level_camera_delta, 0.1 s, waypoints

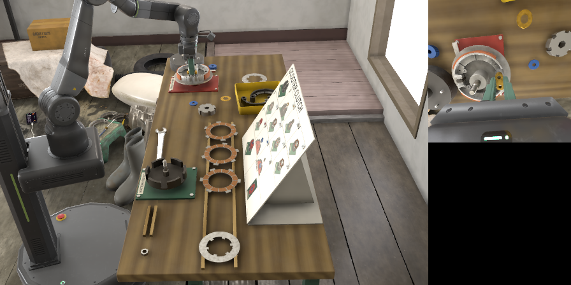R -126 836 1722, 0 100 0, -2 0 -100, 15. Base. Camera 929, -2 57 82, 100 4 0

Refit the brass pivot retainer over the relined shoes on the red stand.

R500513500500500500485 B500500500
